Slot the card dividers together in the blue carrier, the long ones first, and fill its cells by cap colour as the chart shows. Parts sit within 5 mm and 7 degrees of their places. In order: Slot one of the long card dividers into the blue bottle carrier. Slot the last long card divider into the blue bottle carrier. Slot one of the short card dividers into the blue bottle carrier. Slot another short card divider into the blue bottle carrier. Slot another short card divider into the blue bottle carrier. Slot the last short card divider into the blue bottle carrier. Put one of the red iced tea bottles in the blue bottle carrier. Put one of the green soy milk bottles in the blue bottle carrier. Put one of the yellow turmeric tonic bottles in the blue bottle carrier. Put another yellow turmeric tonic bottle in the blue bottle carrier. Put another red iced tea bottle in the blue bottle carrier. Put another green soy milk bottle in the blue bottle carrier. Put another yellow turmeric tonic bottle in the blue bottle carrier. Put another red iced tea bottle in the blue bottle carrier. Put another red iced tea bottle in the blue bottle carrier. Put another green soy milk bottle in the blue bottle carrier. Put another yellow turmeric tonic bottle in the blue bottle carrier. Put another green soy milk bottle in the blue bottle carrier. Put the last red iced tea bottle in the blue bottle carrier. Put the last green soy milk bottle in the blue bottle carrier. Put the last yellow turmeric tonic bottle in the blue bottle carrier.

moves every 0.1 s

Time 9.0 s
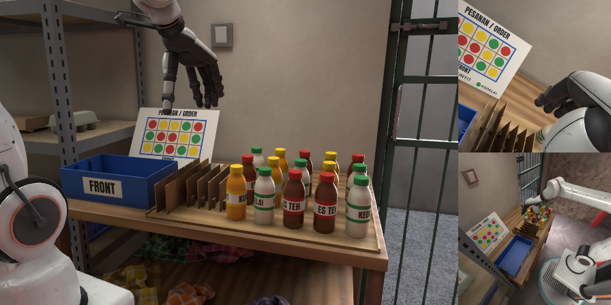C514 R470523472500600500546500589136t521485675i530648677m506649678r482650673l460647646e410464349

hold
R500500499i499500500m500498500
Ri497500500m500473498r500485502l500497502
Ri494500500m501437479r501441491l502469509
Ri493500499m502423446r502417458l509424494
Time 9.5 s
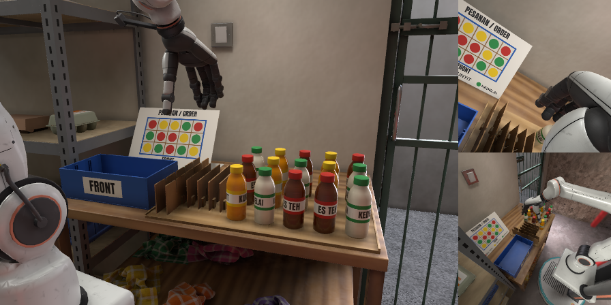C514 R470523471500600500546500589134t521485675i528648677m506631677r482639674l460644647e410464349

Rm503446439r503431425l510414454
Rm502478457r502469435l506446436
Rm501496484l501487452
Rm500499491r501500492l499502479
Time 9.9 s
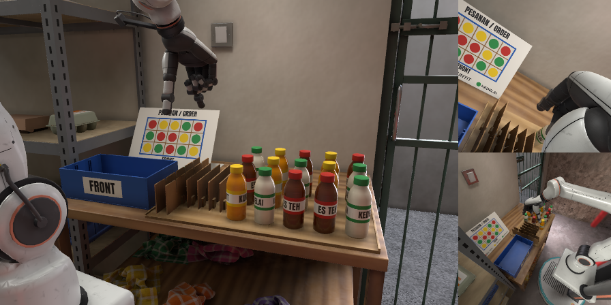C514 R470523471500600500546500589097t521484675i522643678m509562612r485557597l469554593e410464349

Ri500501500r501500497l501502491
R500501500500498500500t500506501i500496500
R500502501500496500500t500511501i500490500
R499506502500492500500t500513501i500488500
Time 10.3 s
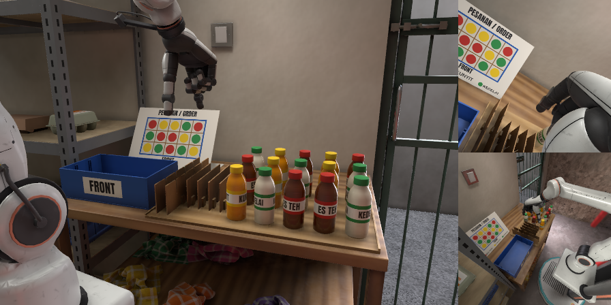C514 R470524472500600500544500590088t522491676i522638678m508562606r486557594l470556585e410464349

R498510503500486500500t500513500i500489499
R497512504500483500500t500512500i500488500
R497512504501483501500t499512500i499488500
R497513504501483501500t500513500i500487500
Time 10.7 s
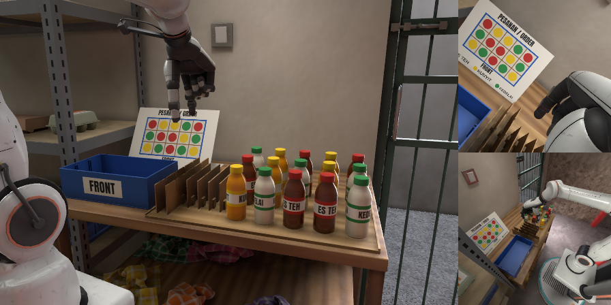C514 R469529474500600500521500598064t521507677i522622678m508562606r486557594l470556584e411463353

R498513504501483500500t500512500i500488500
R497513505501482500500t500511500i500488500
R497512505500482501500t500510500i500488500
R497513504500482501500t500510500i500488500
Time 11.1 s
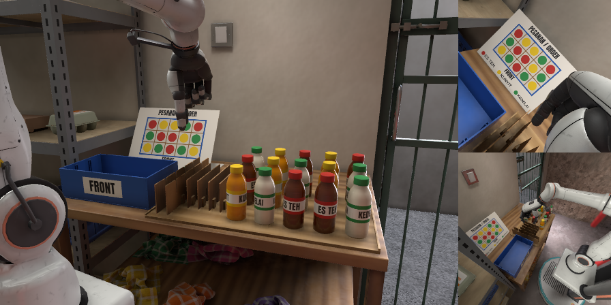C514 R468534476501600500498500600044t521520677i522608678m508562606r486557594l470556584e414462359

R497513504500482501500t500510500i500488500
R497513504500482500500t500510500i500488500
R498513504500483500500t500510500i500488500
R497513504500483501500t500511500i500488500
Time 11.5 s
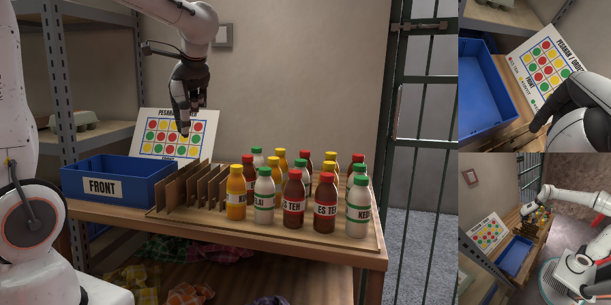C514 R466541478501600500467500595021t521534677i522591678m509562606r486557594l470556584e420462366

R497513504500482501500t500511500i500494500
R497513504500482500500t500511500i500496500
R497513504500483500500t500500499i500497500
R497513504500483501500t500505498i501491497m500500497r500500498l500500498
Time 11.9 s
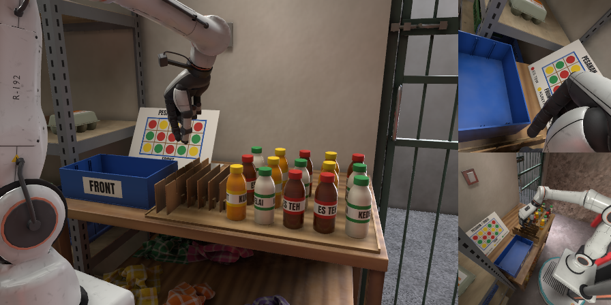C514 R465547480501600500443500582006t521545677i522584678m509562606r486557594l470556584e426463375

R497512504500482501500t500502500i500500499m500500499r499500500l500499500
R497513504500482501500r500500501l500500501
R497513504500482500500t500501501i499505502m500500501
R497513505500483500500t500502499i500499500r500501500l501500500
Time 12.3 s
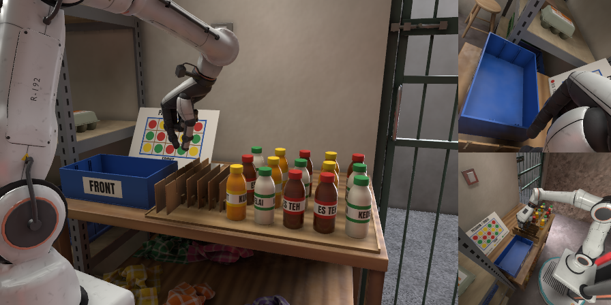C514 R463553482500600500422500563004t521547676i522583678m509562605r486557594l470556585e432466384

R497512504500483500500t501510497i502490497m500500497r500501497l501500497
R497512504500483501500t500502500i500501500m500500501r499500500l501500500
R497512504500483501500t500503500i500499500m500500499r500500499l500500499
R498511503499486500500t500505499i500496499m500500496r500501497l500501497
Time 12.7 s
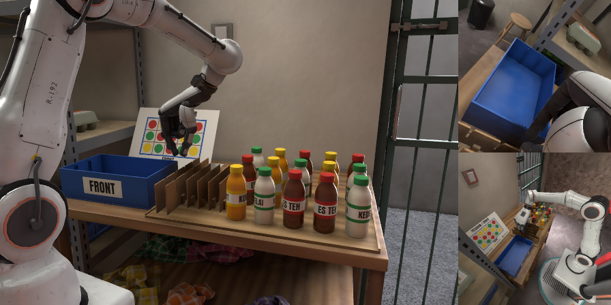C514 R462559484500600501409499540000t522552676i523580677m509562605r486557593l470556584e438469393

R498507501499491500500t501510497i502490497r500500496l501500496
R499503500500495500500t499496502i499506502m500500503r500500502l500500502
Rt499493502m500500503r500500503l500500503
Rm500500503r500500503l500500503
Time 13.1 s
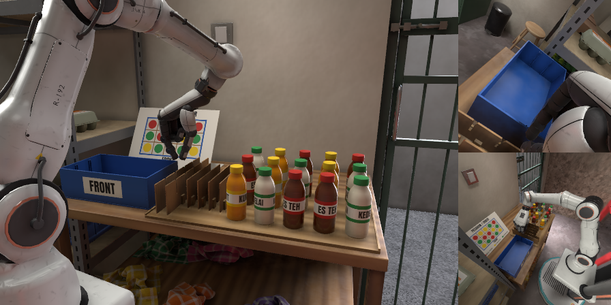C514 R462561485500600500405500532000t521552676i523581678m509562604r486557593l470556583e439471396

Rm500500501r500500501
hold
Rm500500501
hold
R499498498
hold
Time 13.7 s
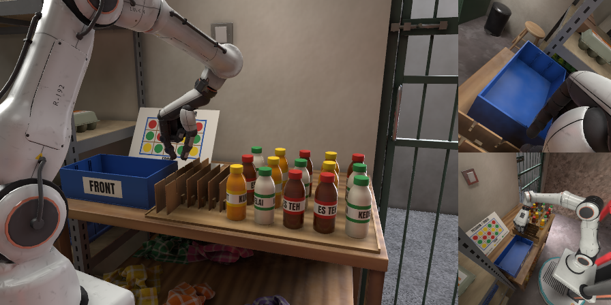C514 R462560485500600500405500532002t521550676i522583678m509562605r486557593l470556584e439471396

hold
hold
R500506498
R500513498
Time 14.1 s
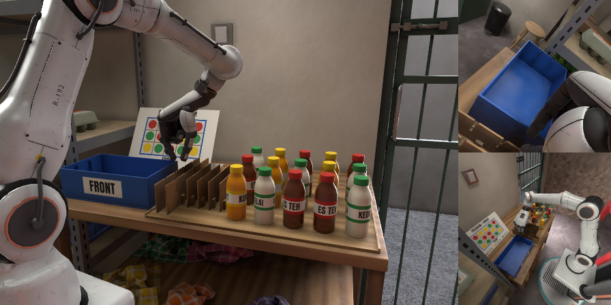C514 R461561485500600500405500532002t521550676i522583678m509562605r486557593l470556584e439471396

R500519498
R500519498
R500518498
R500514499
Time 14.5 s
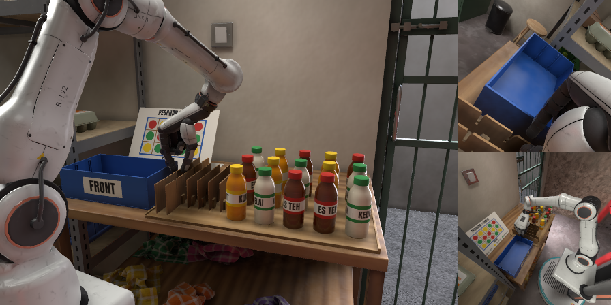C514 R461571484500600500405500532002t521550676i522583678m509562605r486557593l470556584e440472398

R500507498
hold
hold
hold
R501500499t500502501i500496500
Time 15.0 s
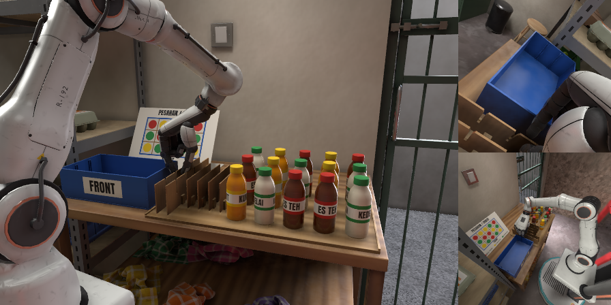C514 R462572484500600500405500532002t521550676i522583678m509562605r486557593l470556584e440472398

R502499499t500504501i500494500
R502499499t500505500i501494500
R502499498t500506500i501493500
Rt500506500
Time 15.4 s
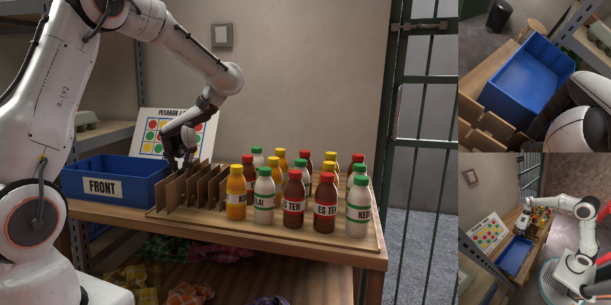C514 R462572484500600500405500532000t521554677i523577679m509562605r486557593l470556584e441472398

Rt500501499i500497499
Rt501507497i501492497m500500499r500500499l500500499
Rt502513495i503486495m500499495r500500496l501500496
Rt502518494i503482493
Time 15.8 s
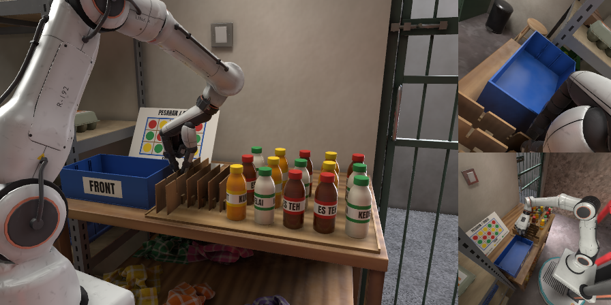C514 R463572484500600500405500532000t521555677i523575678m509562605r486557593l470556584e441472398

R500498499m500500495r500500496l501501496
R500491499m500500495r500500496l501501496
R500480499r500500496
R500465499m500500496r500501496l500501497
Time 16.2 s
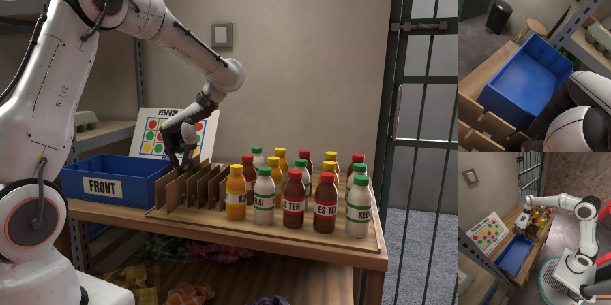C514 R463568484500600500405500532000t522556676i523575678m509561597r486557586l470557578e440472397

R499453499500501500500m500500496r500501496l500501497
R496450499500504500500
R491456499499508500500t502517494m500500496r499501496l500501497
R486473500500513500500
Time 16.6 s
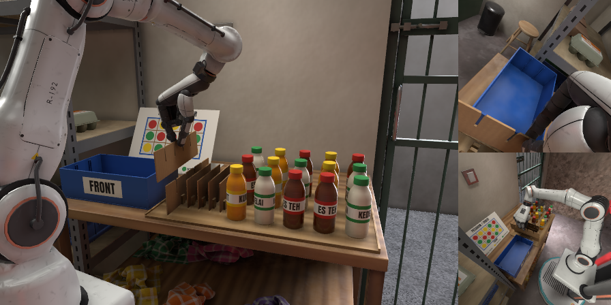C514 R461548484500600500408500538000t521556676i523574678m509562593r486558582l470558574e436469391

R483489500501517501500m500501497r499502498l500501498
R481497499501518501500
R480499499501518501500m500502498r500502499
R480500499501518500500
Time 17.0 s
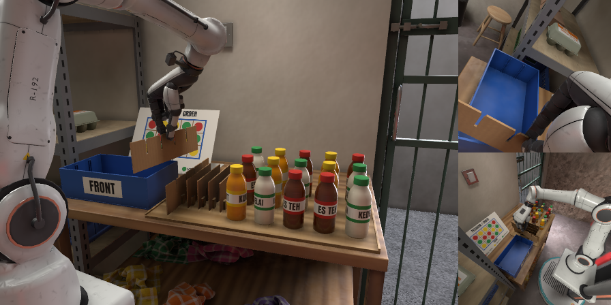C514 R453545484500600501421499561000t521556676i523575678m509563590r486560580l469559572e429465381

R481500499502519500500
R480500500502519500500
R480500500502519500500
R480500499502518500500
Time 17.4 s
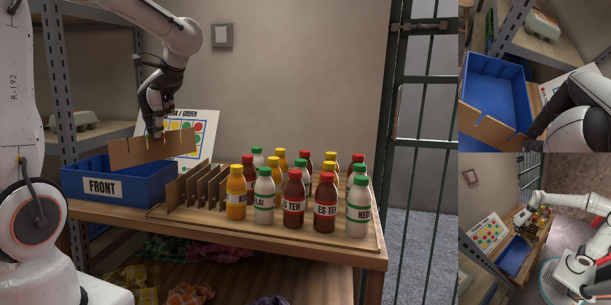C514 R444546485500600502441499581000t521556676i523575678m509564589r486560580l469559572e421463370

R480500499502519500500
R480500499502519500500
R480500499502518500500
R481500500502518499500
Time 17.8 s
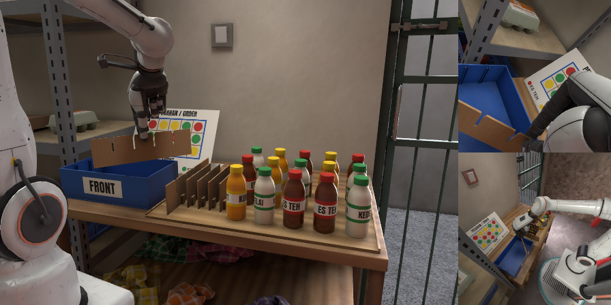C514 R437546485501600503463497593000t521556676i523575678m509564589r486560580l469559572e416462358

R481500500501518499500
R481500499501518499500
R482500499501517499500
R483500500501516500500
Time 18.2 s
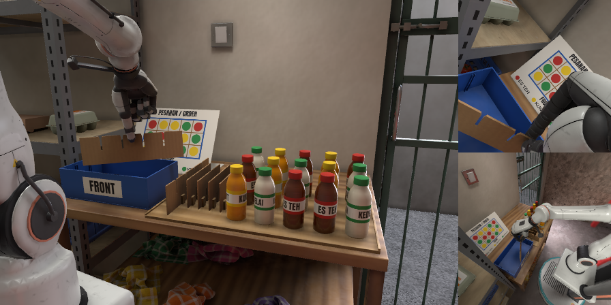C514 R428546485503600504493496600000t521556676i523575678m509564589r486560580l469559572e415463350

R483500501501516500500
R483500500501517499500
R483500500501517499500
R483500500501517500500
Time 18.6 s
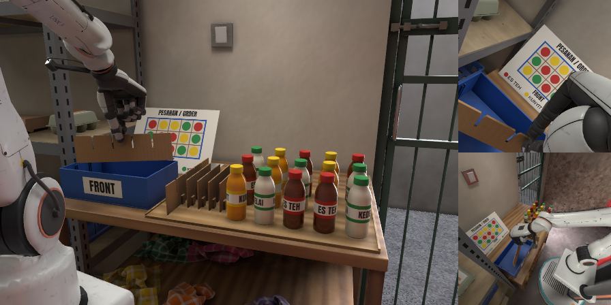C514 R420546486505600504518495598000t521556676i523575678m509564589r486560580l469559572e418464348

R482500501500517500500
R484499501500515499500
R489500501500512499500
R494500500500507500500
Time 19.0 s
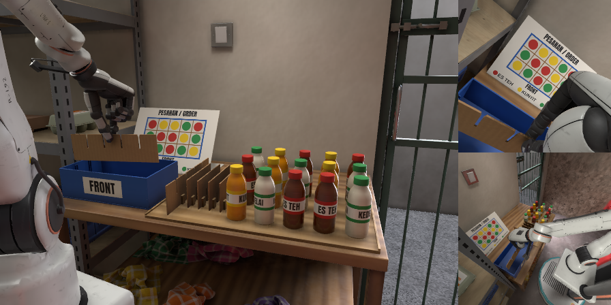C514 R413546486507600504539494592000t521556676i523575678m509564589r486560580l469559572e420463351

R497500500500503500500
hold
hold
R501499499
Rt503517494
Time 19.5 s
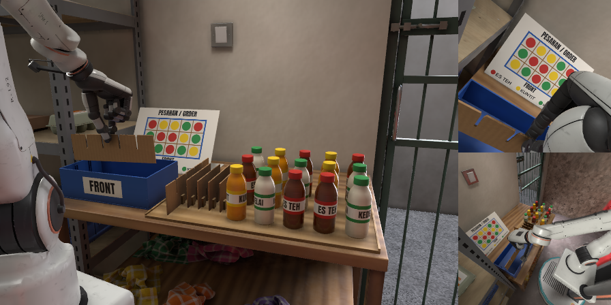C514 R412546486507600504541494591000t521556676i523575678m509564589r486560580l469559572e420463352

hold
R502500500
hold
hold
hold
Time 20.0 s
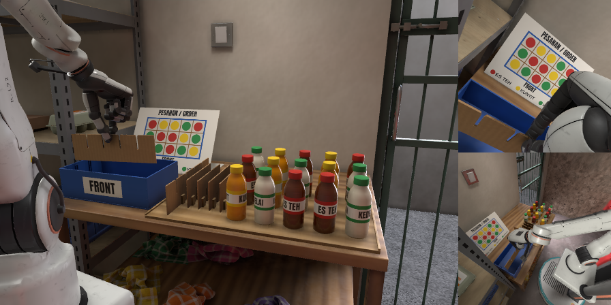C514 R413546487507600504541494591000t521556676i523575678m509564589r486560580l469559572e420463352

R500502500501499500500
R500505501
R500508501
R500509501
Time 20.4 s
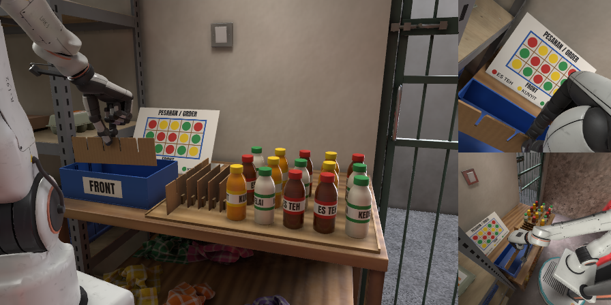C514 R413549487507600505540493591000t521556676i523575678m509564589r486560580l469559572e420463353

R499509500
R499508500
R499507500
R500506499501500501500
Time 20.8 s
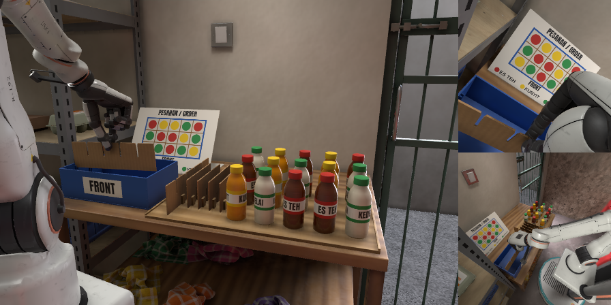C514 R412553488507600505541493591000t521556676i523575678m509564589r486560580l469559572e420463354

R502507498501500502500
R504507498501500503500
R504507498501500503500
R503504499501500502500
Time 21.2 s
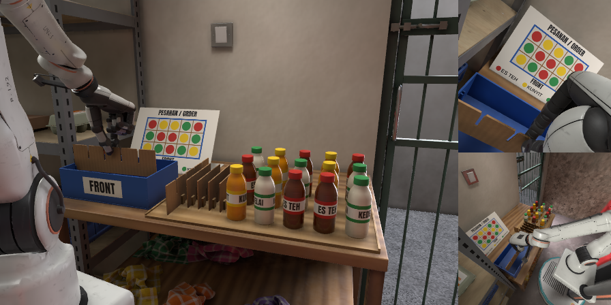C514 R413556487503600506541493591000t521556676i523575678m509564589r486560580l469559572e420463354

R502502499
hold
hold
hold
R500506499
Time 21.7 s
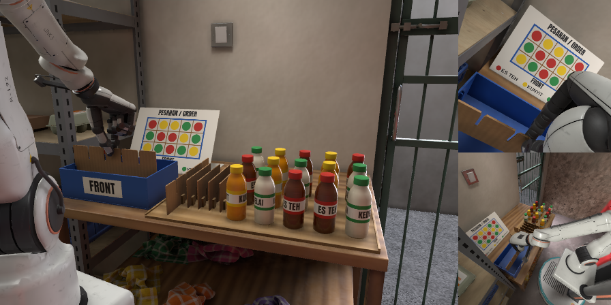C514 R413556487502600506541493591000t521556676i523575678m509564589r486560580l469559572e419463353

R501514499
R501521500
R501525500
R500526499
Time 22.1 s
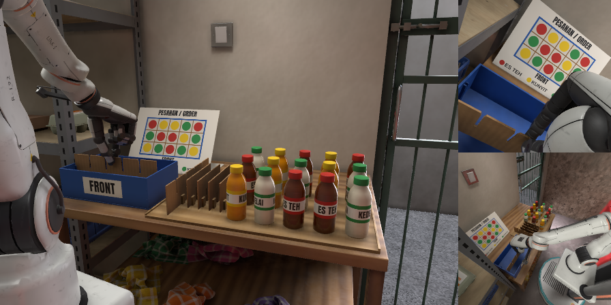C514 R413565487503600506541494591000t521556676i523575678m509564589r486560580l469559572e419463357

R500522499
R500516499
R501510499
R501504499
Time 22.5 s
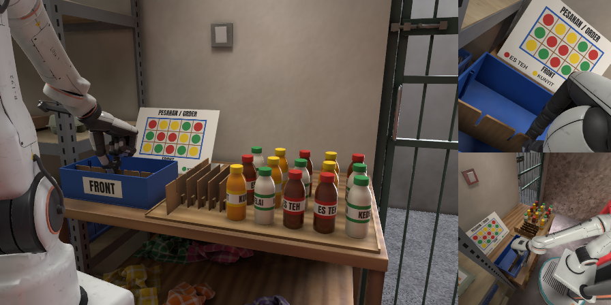C514 R413573487502600506541493591000t521556676i523575678m509564589r486560580l469559572e418462361

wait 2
Rt502508497i501491497
R501499500t500499500i500499500
Ri500501500
Rt500499500i500502500
R500499499t500499500i500502500
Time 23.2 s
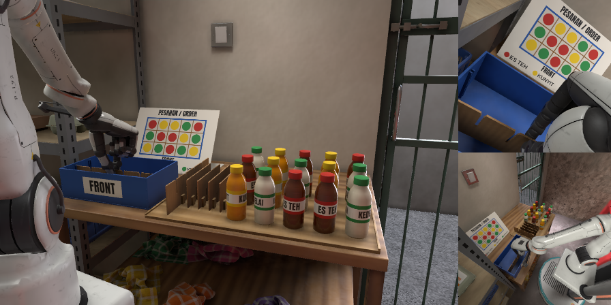C514 R413573487502600506541493591000t521554676i523576679m509564589r486560580l469559572e418462361

R500497499t500498500i499503500
R500490499t501494500i499508500m500499506r500499502l500500503
R502483499500499500500t500495500i499506500r500497509l500498505
R508480499500494500500t500498500m500498511l501497509
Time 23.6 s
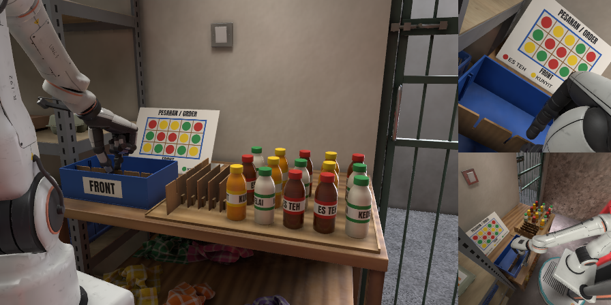C514 R413570487502600506541493591000t521550676i523581678m509563592r486560581l469559574e419462358

R514480498499488501500m500500506r500499504
R517484498499486501500m500502505r500500503l500501504
R517491499500487500500m500500503r500500503l500500503
R516496499500487500500m500500503
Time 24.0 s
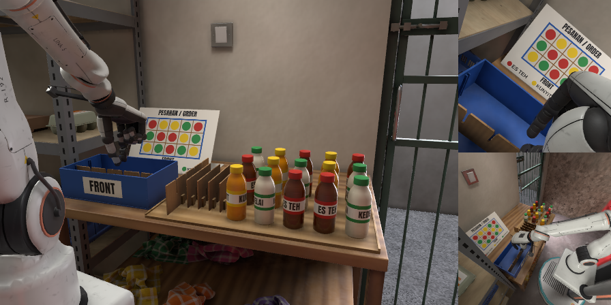C514 R420563486501600505523494597002t521550676i522583679m509563601r486558590l469557582e418463353

R516498498500488500500r500500503l501499502
R516498498500488500500m500500502r500500503
R515499498500488500500
R515499499499487500500m500499502
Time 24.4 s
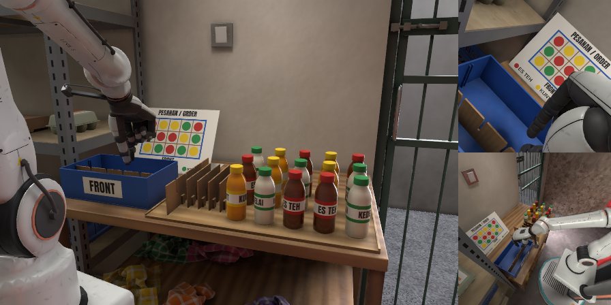C514 R426562486500600505504495600002t521550676i522583679m509563604r486557593l470556584e416463353

R516499498499487500500
R518498498500486500500
R520498498500484500500
R521499498499482500500
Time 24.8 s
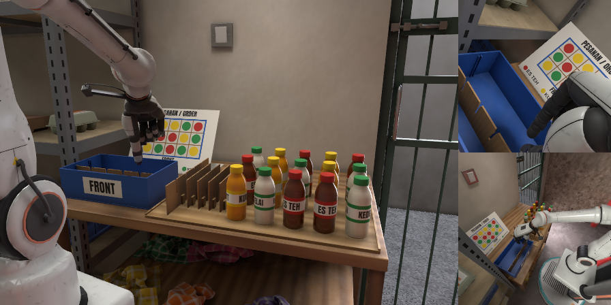C514 R434562485499600504483496598001t521550676i522583679m509562605r486557594l470556584e416462358

R522499498499481500500
R522500499499482500500
R522500499500482500500
R522501498500482500500
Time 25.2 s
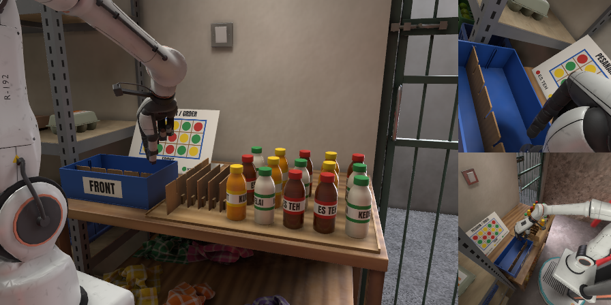C514 R442562485498600503459497591001t521550676i522583679m509562605r486557594l470556584e420462368

R522501497499482499500
R522502497498482499500
R522502498498482499500
R522502498499482499500
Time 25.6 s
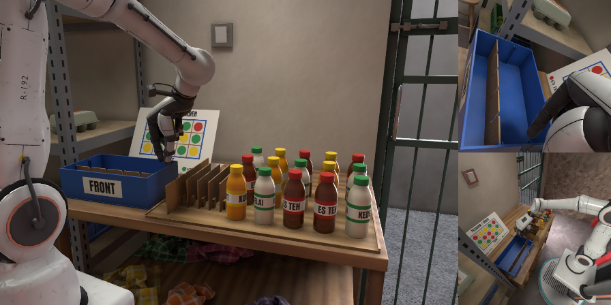C514 R452562484499600502433498574001t521550676i522583679m509562605r486557594l470556584e427464379

R521502498499482499500
R521503497499482499500
R521503497499482499500
R521502498498482499500
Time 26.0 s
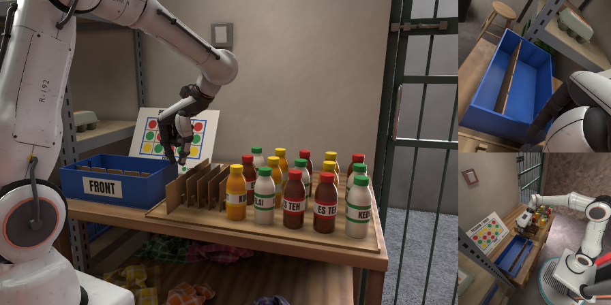C514 R462564483499600502415498553001t521550676i522583679m509562605r486557594l470556584e435468388

R521502498498483499500
R518502498499485499500
R512502498499490499500
R506501498499494499500
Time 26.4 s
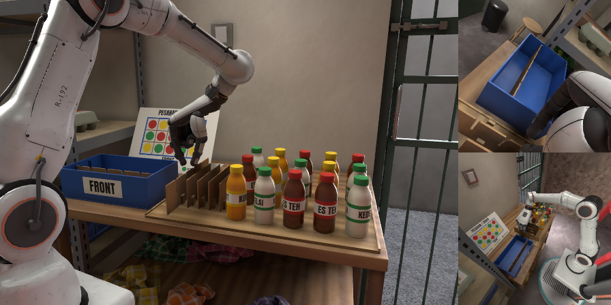C514 R470565482500600501406500534001t521550676i522583679m509562605r486557594l470556584e442472396

R502500499
hold
R500499499
hold
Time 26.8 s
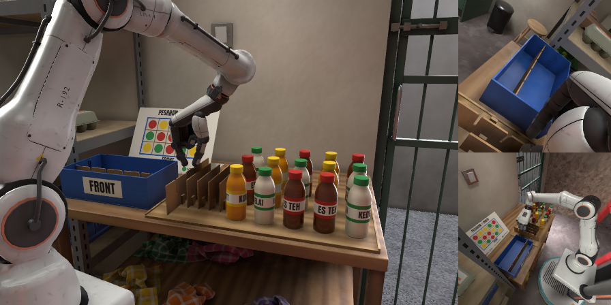C514 R470565482500600500405500532001t521550676i522583679m509562605r486557594l470556584e443473397

R499501499
R497504500
R497508500
R498512499
